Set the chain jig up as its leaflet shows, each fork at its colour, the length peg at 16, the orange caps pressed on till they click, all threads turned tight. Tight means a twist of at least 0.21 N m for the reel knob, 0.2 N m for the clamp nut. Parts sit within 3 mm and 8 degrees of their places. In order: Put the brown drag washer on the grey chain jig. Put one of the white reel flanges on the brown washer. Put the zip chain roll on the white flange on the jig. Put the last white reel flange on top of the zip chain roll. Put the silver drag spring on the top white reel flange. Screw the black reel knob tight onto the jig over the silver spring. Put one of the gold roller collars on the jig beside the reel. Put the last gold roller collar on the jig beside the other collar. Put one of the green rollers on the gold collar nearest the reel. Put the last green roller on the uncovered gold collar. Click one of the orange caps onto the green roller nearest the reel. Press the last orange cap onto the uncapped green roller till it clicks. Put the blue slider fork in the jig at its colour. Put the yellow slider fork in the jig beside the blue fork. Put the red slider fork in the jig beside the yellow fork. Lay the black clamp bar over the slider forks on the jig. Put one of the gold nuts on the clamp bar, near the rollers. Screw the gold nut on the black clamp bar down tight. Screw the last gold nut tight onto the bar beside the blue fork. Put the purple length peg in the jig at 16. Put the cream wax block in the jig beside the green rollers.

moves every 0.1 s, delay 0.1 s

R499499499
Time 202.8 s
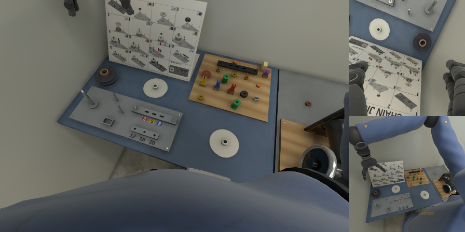C563 R435567382500600500400500503152t500408677i515590678m485590678e538460346 E502562

hold
B499501500
R500499500
R500499501 B498502499
R500499502 B497502498
R500499501 B496503498
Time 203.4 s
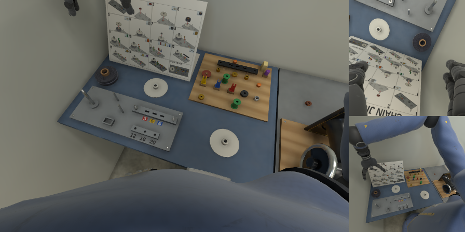C563 R435567383500600499400500503152t500408677i515590678m485590678e538460346 E502562

R500499501500499500500 B496503498
R500499503 B495504497
R501499504 B494505497
R501499504 B493505497
R501499504501499500500 B493505497
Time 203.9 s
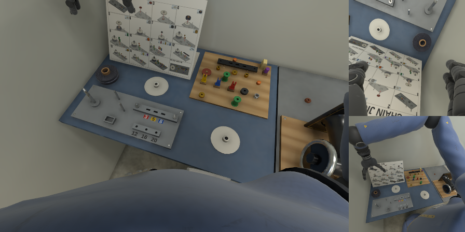C563 R436567385500600499400500502152t500408677i515590678m485590678e538460347 E502562

R501499504 B493506496
R501499505500499500500 B492507495
R501500506 B491507495
R501499506500499499500 B490508496
R502499506 B490508495
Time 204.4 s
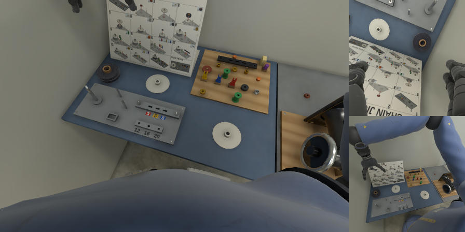C563 R437567388500600499400500501152t500408677i515590678m485590678e538461347 E502562

R501499506500499500500 B490508494
R502499507500499500500 B489509495
R503499508500499500500 B488509495
R501499508501498500500 B488509494
R502499508 B488510494
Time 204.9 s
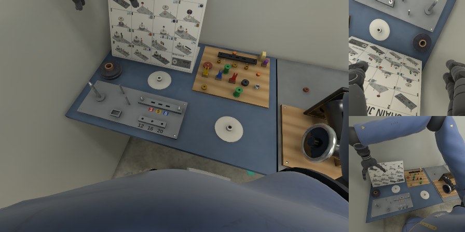C563 R438567392500600499400500498152t500408677i515590678m485590678e538461347 E502562

R502499508500499500500 B487510494
R502499509500499500500 B487510493
R502499509 B487511493
R502499509500499500500e495500499 B487511493
R501500509500498500500e494500499 B486511493
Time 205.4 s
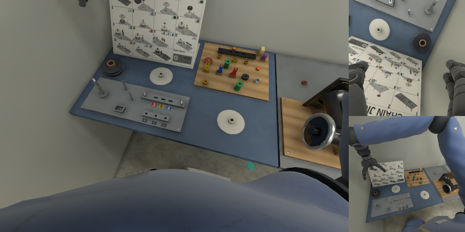C563 R439567398499600499400499496152t500408677i515590678m485590678e538462348 E502562

R502498510e495501500 B486511493
R502498510501499500500e496503502 B486511493
R502499510501499500500 B486511493
R503500510500498500500 B486512493
R502499509 B486512493
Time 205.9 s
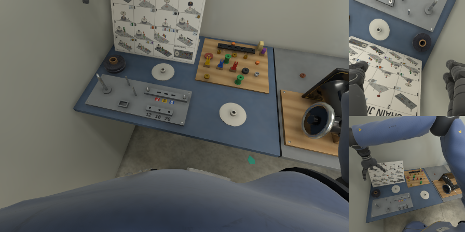C563 R441567403500600500400499493152t500408677i515590678m485590678e536461348 E502562

R501499509500499499500 B486511493
R501499509501499499500 B486511493
R502498510501498500500 B486511493
R502499510 B486511493
R502499509500499500500 B486511493
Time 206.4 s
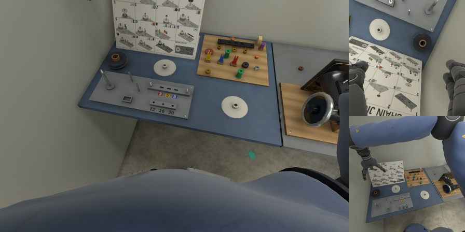C563 R442567409500600500400500491152t500408677i515590678m485590678e534462348 E502562

R501499509500499500500 B486511493
R501499509500498500500 B487511493
R501500509 B487510494
R501499510501499500500 B487510494
R501499508501499500500 B488510494
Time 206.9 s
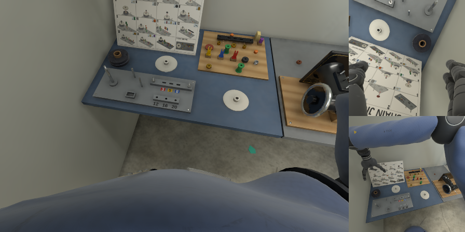C563 R443567414500600499401500488152t500408677i515590678m485590678e533463348 E502562

R501498507 B488510494
R501499508500499500500 B488509494
R501499508500499499500 B489509494
R501499507500498499500 B490509495
R500499507 B490508495
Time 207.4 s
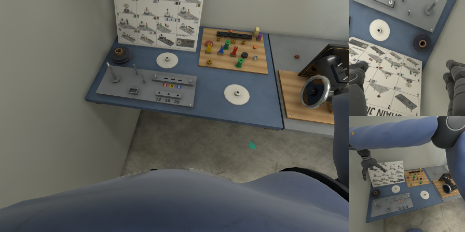C563 R444567419500600499401500486152t500408677i515590678m485590678e530464349 E502562

R501499506 B490507495
R502499505 B491507495
R501498505501499500500 B492507496
R500499505 B492506496
R500499505500499500500 B493506496
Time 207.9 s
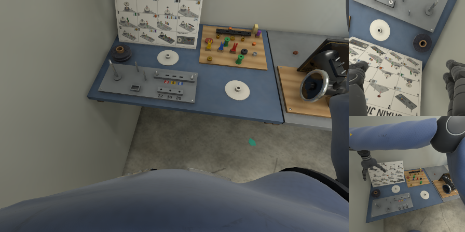C563 R444567423500600500401500484152t500408677i515590678m485590678e528465348 E502562

R500499504 B493505497
R500499503 B494505497
R500499502 B495504498
R500498502500499500500 B496504498
R500499502e495501500 B496503498
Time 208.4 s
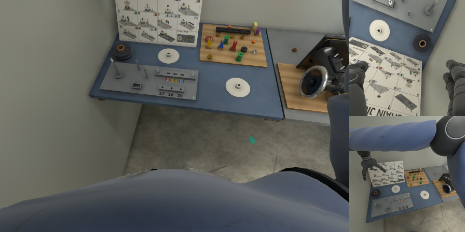C563 R445567425500600499401500484152t500408677i515590678m485590678e527466349 E502562

R500499501e496500499 B497502498
R500498500501500500500 B498502499
B498501499
R499499500
hold
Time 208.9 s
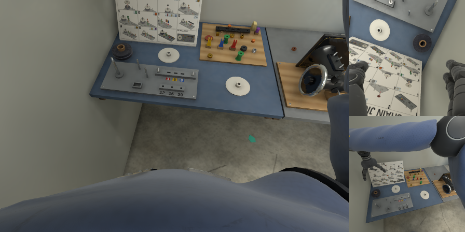C563 R445567426500600500401500483152t500408677i515590678m485590678e526465348 E502562

hold
hold
E497492
E488469
E478442
E472425
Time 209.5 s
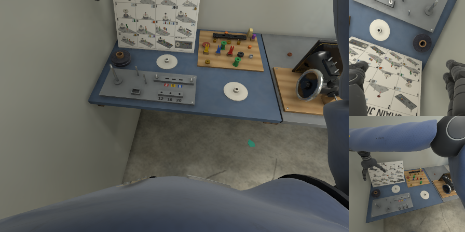C560 R441568424500600500402500481152t500408677i515590678m485590678e523466347 E501559

E474431
E483454
hold
hold
hold
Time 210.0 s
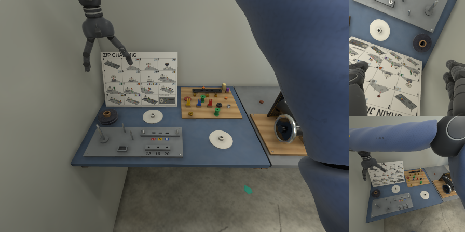C544 R422573413500600500404500471152t500408677i515590678m485590678e512472345 E495543

hold
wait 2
R507491501500495500500t500506500i500494500m500494500
R516483503500490500500t500512500i500488500m500488500
R525480506500485500500t500511500i500489500m500489500
R529484507500482500500t500509499i500490499m500490499
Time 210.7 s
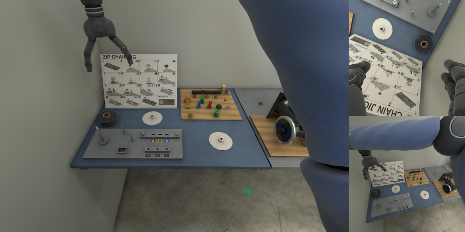C543 R425570414500600500406500465146t500415677i515583679m485583679e514469344 E495543

R530486508500481500500t500507499i500489499m500489499
R530488507500481500500t500506500i500489500m500489500
R529489508500481500500t500506500i500488500m500488500
R529491508500481499500t500507500i500488500m500488500e512488493
R529491507500481499500t500508500i500488500m500488500e512488492
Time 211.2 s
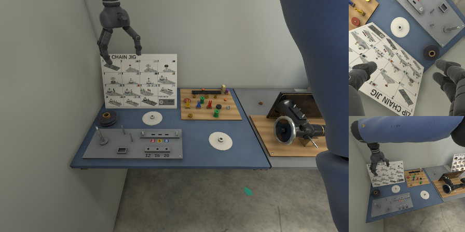C543 R440564418499600500424499435115t500428677i515565678m485565678e524461341 E495543

R529491507500481500500t500508500i500488500m500488500
R530492507500481500500t500509500i500488500m500488500e517497500
R530493508500481500500t500509500i500488500m500488500e520503506
R529495508500481499500t500510500i500488500m500488500e519505508
R529495508500481499500t500510500i500488500m500488500e518504507
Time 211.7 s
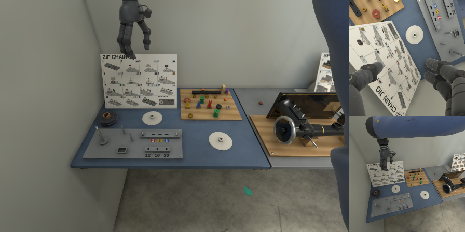C543 R456560423499600500451499413083t500441677i515546678m485546678e534457339 E495543

R528495507500481499500t500510500i500495500m500495500e517503505
R529495506500481499500t500512500i500495500m500495500e518504505
R529495506500481499500t500512500e517505505
R529496508500481500500t500502500
R529497508500481500500t500508498i500492498m500492498e516504503
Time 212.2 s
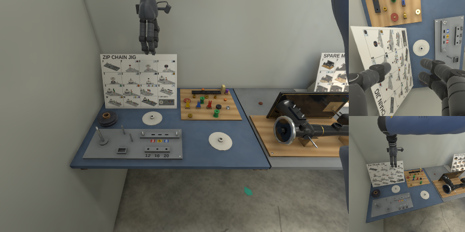C543 R472558427500600500484500401055t500458677i515535678m485535678e546457341 E495543

R529497507500481499500t500502500i500499500m500499500e516503503
R529499507500481499500t500509498i500495499m500495499e513502502
R529499508500481499500t500501501i500504501m500504501e514503502
R529501507500481500500e516506504
R529502507500481500500e516505503
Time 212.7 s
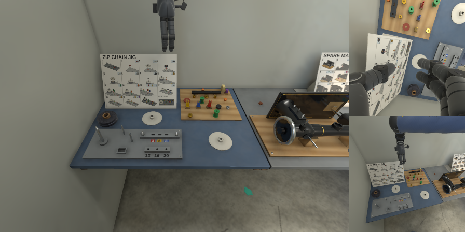C543 R487558432500600500519500402043t500465676i515531677m485531677e555457341 E495543

R530504507501481500500e518507506
R529505507501481499500e517508506
R529508507500481499500e516510507
R528511507500482500500e518513509
R527520507500482500500e520516510
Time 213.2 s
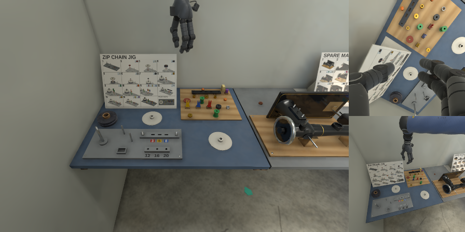C543 R503561436500600500552500414049t500463677i515535678m485535678e565460342 E495543

R525531506500484500500e522522514
R516543503500489499500e521531520
R506550501
R500554499
R498554498e514537521
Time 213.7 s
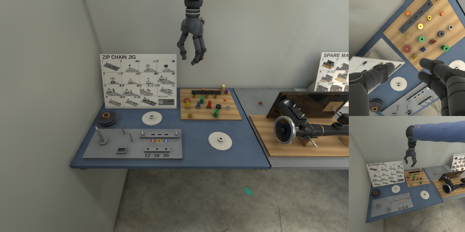C543 R513579439500600499570500429049t500463677i515535678m485535678e576471349 E495543

R499554498e516543523
R500555499
R500555499
R498554498e508541518
R499553498e510546518
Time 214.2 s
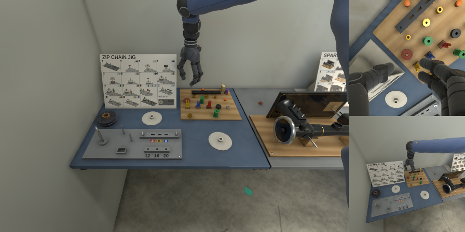C543 R513609439500600499570499428049t500463677i515535678m485535678e582490359 E495543

R500551499
R500542499
R499529498
R499514498
hold
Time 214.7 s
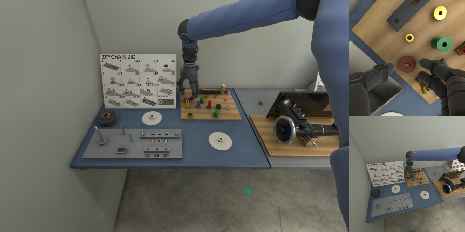C543 R513633439500600499570499428049t500463677i515535678m485535678e584506365 E495543

R499499499
hold
hold
hold
R499497498
hold
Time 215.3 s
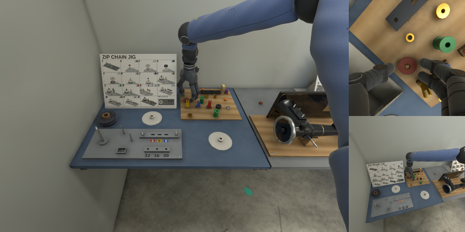C543 R513634439500600500570500428049t500463677i515535678m485535678e585507365 E495543

hold
R499498499
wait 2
R499499499
R498500498
R498502498
R498503498
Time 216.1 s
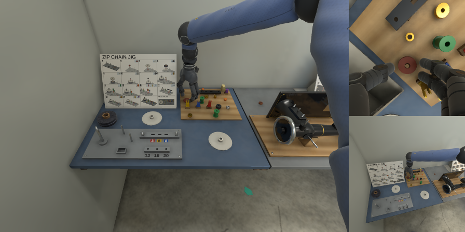C543 R513634439500600500570500428049t500463677i515535678m485535678e585507365 E495543

R499503499
R499503499500499501500
R499503499
R499504498500500500500
R499504499
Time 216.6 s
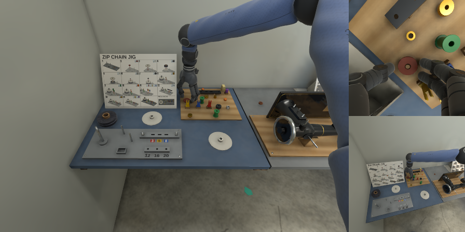C543 R512636439499600500570500429049t500463677i515535678m485535678e585509366 E495543

R499503499
R500503499
R500503499
R499498499
hold
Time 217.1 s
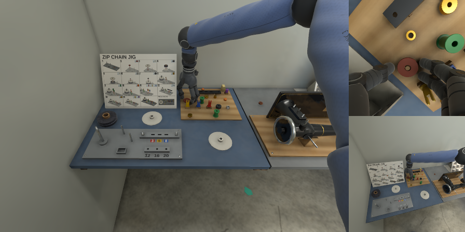C543 R512638439499600500570500429049t500463677i515535678m485535678e585510366 E495543

hold
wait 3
Rt500502500i500498500m500498500
R500499499t500505500i500495500m500495500
Rt500505500m500495500
Rt500505500i500495500m500495500
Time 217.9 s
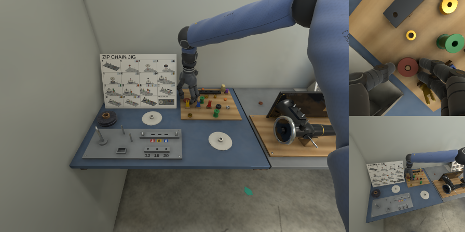C543 R512638439499600500570500429045t500466677i515533678m485533678e585510366 E495543

Rt500505500i500495500m500495500
Rt500505500i500495500m500495500
Rt500501500i500500499m500495500
Rt500503499i500498499m500499499
Rt500506498i500496499m500497499
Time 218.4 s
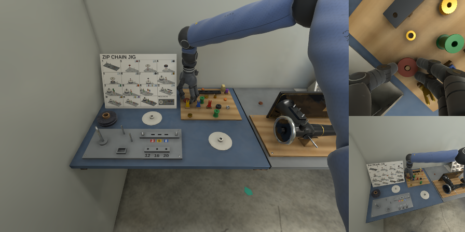C543 R512638439499600500570500429036t500470677i515529678m485527678e585510366 E495543

Rt500508498
Rt500507498i500495499m500496499
R499494499
R499486498m500495499
R498473498
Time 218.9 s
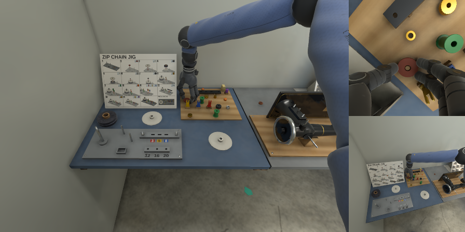C543 R512637439499600500570500429034t500471677i515528678m485527678e585510366 E495543

R499460497
R498451492500501500500
R498446484
R498448475499502500500e510472485
R498451468499503500500e512472483
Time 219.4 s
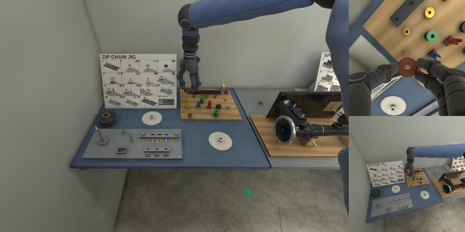C543 R512615434499600500569501428034t500471677i515528678m485527678e588498361 E495543

R495456461499504500500e514475483
R494460456499504500500
R492464453499504500500
R491467451499505499500e511478483
R487471450499505499500e503469479
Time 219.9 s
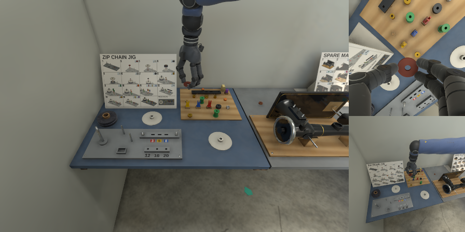C543 R510594413499600501564502423034t500471677i515528678m485527678e597485351 E495543

R484473448499506500500e501471480
R481476448498506500500e502481486
R479479448498506500500e501488491
R474483450498507500500e495491495
R469485451499508500500e490492498
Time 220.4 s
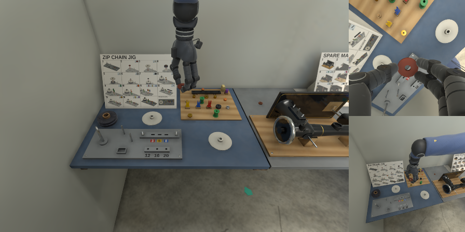C543 R501582387499600501555501417034t500471677i515528678m485527678e599472342 E495543

R463487454499508500500e482492502
R458490457499507500500e476494505
R453494462498507500500e469496508
R450498467498508500500e463498511
R446501473499508500500e457500513
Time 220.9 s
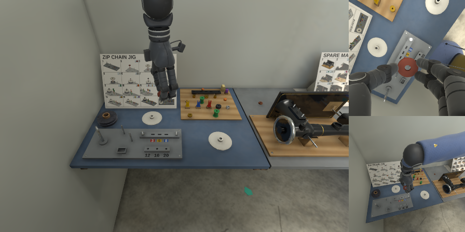C543 R481577366500600500543501410034t500471677i515528678m485527678e588466342 E495543

R444504478499508501500e453503514
R443507484499507501500
R443509489500507501500
R443513493500507500500
R443515496500506501500e446512511
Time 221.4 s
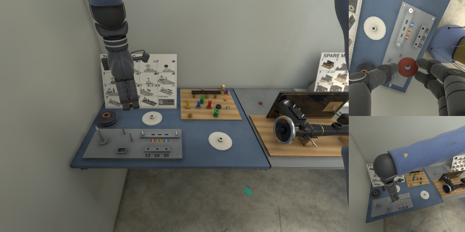C543 R453580357500600500530500405034t500471677i515528678m485527678e562467349 E495543

R444519500500505501500e448514509
R447521503501505501500
R449526505501505501500
R451530507501505501500
R457536507500504501500
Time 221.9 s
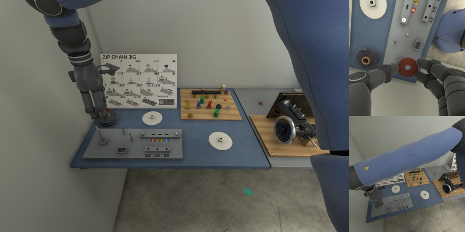C543 R425592359500600499521499402034t500471677i515528678m485527678e534475353 E495543

R464541507501503501500e462530509
R476540505501502501500e473526508
R487533502
R496520501
hold
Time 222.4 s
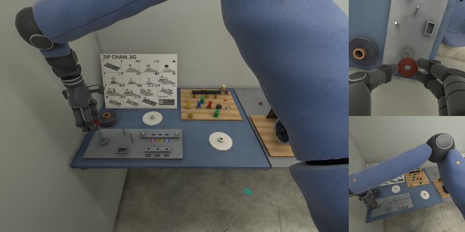C543 R412611361500600499517499401034t500471677i515528678m485527678e516488357 E495543

hold
hold
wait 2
R500500500
hold
hold
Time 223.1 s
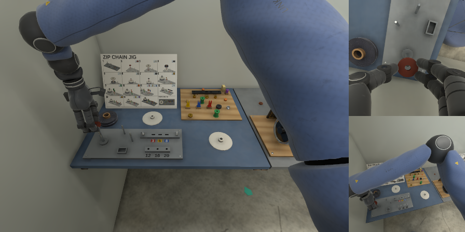C543 R412612362499600500517500401034t500471677i515528678m485527678e516490358 E495543

hold
R500499499501500501500
R501500498
R501500498500500501500
R500501498500500501500
R500504499
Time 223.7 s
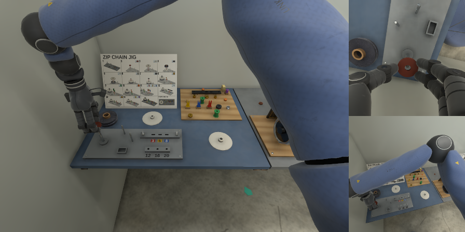C543 R412613362498600500517500401034t500471677i515528678m485527678e517490358 E495543

R500508499
R500510499
R500511498
R500512498
R499515499
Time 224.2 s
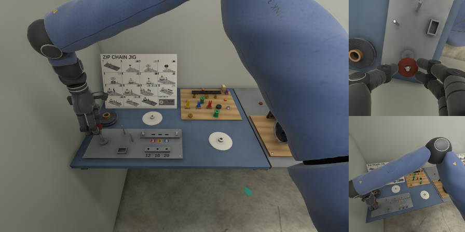C543 R412617362497600500517500401034t500471677i515528678m485527678e517493360 E495543

R500518499
R500521499
R500522499
R500521499
R500521499e497513504
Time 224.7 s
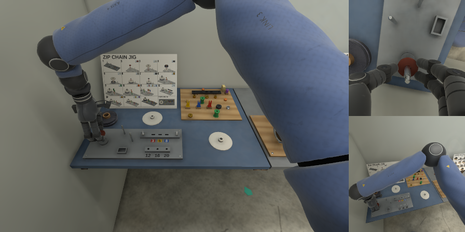C543 R412626362497600500517500401034t500471677i515528678m485527678e516499362 E495543

R500521499
R499517499
R499512499
R500506499
hold
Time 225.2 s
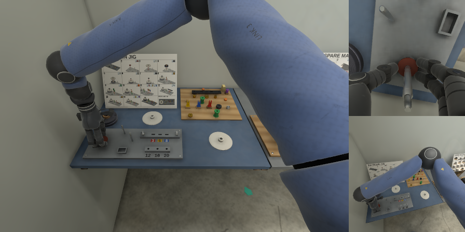C543 R412637362497600500517500401034t500471677i515528678m485527678e514505364 E495543

hold
Rt500503499i500498499m500497499
R499498499t500499500i500499500m500499500
Rt500499500i500502500m500502500
R500496499t500498500i500503500m500503500
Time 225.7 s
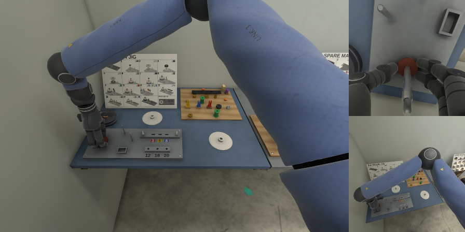C543 R412637361497600500517501401036t500469677i515528678m485527678e514505364 E495543

R501486499t500497500i500504500m500504500
R504475500t500496500i500504500m500505500
R514466501
R527463502500501500500e530476498
R538468506500502500500e540476499
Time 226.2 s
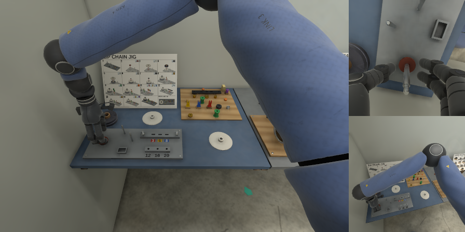C543 R416626362497600501517501401046t500465677i515534678m485533678e518500363 E495543

R545477510499502499500
R548486515
R548492520499502499500
R546498525
R542502530500502499500e535500502
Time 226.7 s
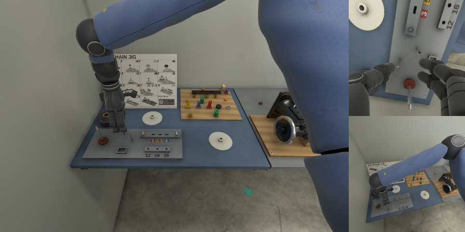C543 R440618370497600500513500401046t500465677i515534678m485534678e541491363 E495543

R537506535500502498500
R533509538500502498500
R528513541500502499500
R524516543
R519520543501502499500e505515506
